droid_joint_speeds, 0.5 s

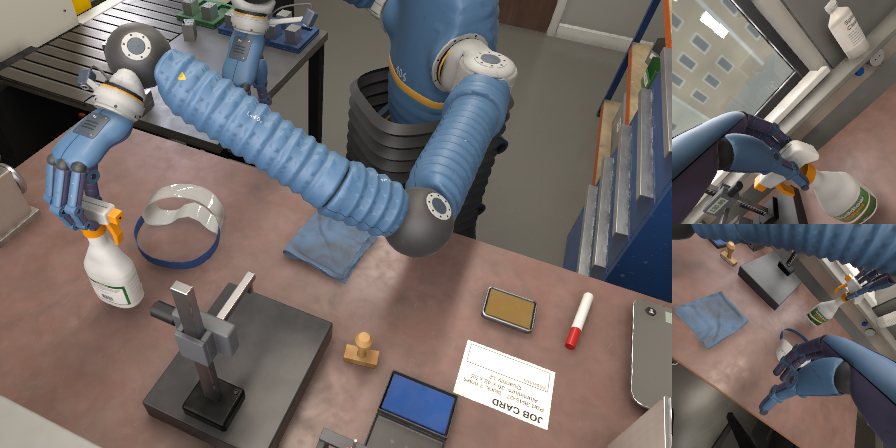R joints 129 4 -90 91 -76 76 -135, 584 267 202, -20 -18 -96, 70 66 -27, 39, tips 15 15 144, 23 68 142, 6 68 142, -10 69 138. L joints 102 48 -62 85 34 -100 61, 902 494 236, 21 21 -95, -69 -66 -30, 25, tips 16 -15 145, 24 -55 142, 6 -55 142, -11 -55 138. Torso joints 219. Camera 783 1090 769, -28 -63 -73, -93 37 4

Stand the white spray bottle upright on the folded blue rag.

[0.00, 0.00, 0.00, 0.00, 0.00, 0.00, 0.00, 0.67, 0.000, 0.000, 0.000, 0.000, 0.000, 0.000, 0.000, 0.000, 0.000, 0.000, 0.000, 0.000, 0.03, 0.02, 0.01, 0.03, 0.03, -0.02, -0.03, 0.91, 0.000, 0.000, 0.000, 0.000, 0.000, 0.000, 0.000, 0.000, 0.000, 0.000, 0.000, 0.000, -0.001]
